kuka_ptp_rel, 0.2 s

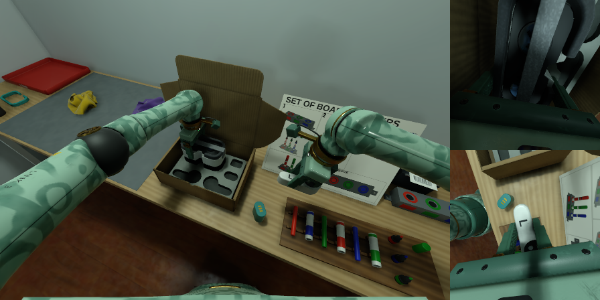R joints 58 55 -62 125 104 -102 28, 393 -193 190, 9 22 -97, 92 -39 -1, 30. L joints 73 3 -78 34 97 -93 -54, 601 111 81, 0 0 -100, -92 38 0, 88. Torso joints 373. Base. Head 0 50. Camera 132 0 625, 64 0 -77, 0 -100 0

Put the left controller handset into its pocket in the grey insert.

R: GRIP(20.4)
L: PTP_REL {A1 -0.57, A2 -2.40, A3 0.25, A4 -5.11, A5 -1.09, A6 2.30, A7 -3.41}
L: GRIP(77.7)
